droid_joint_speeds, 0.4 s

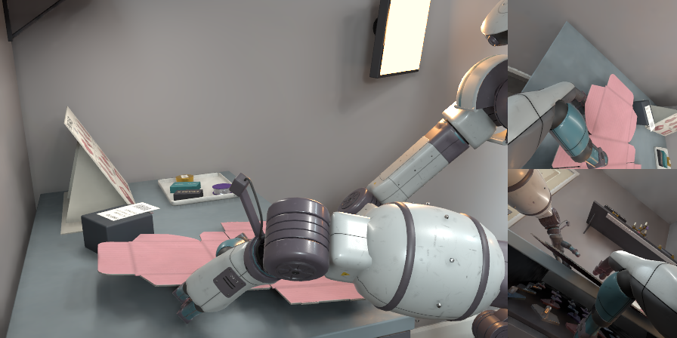R joints 83 16 -83 117 -45 -86 77, 693 175 840, 86 9 -51, 51 7 86, 119, tips 21 -14 152, 30 129 153, 6 130 155. L joints 97 44 -40 63 102 -71 59, 945 300 929, -8 -96 -25, -78 -9 62, 95, tips 21 0 153, 30 -116 154, 6 -116 154. Torso joints 290. Base. Camera 1026 1145 1283, -18 -96 -22, -98 19 -5

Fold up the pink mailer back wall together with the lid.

[-0.05, 0.04, -0.05, -0.10, -0.05, 0.07, 0.13, 0.04, 0.000, 0.000, 0.000, 0.000, 0.000, 0.000, 0.000, 0.000, 0.000, 0.00, -0.01, 0.00, -0.01, 0.00, 0.00, 0.00, 0.20, 0.000, 0.000, 0.000, 0.002, 0.002, 0.000, 0.000, 0.000, 0.000, 0.000, 0.000, 0.000, 0.000]
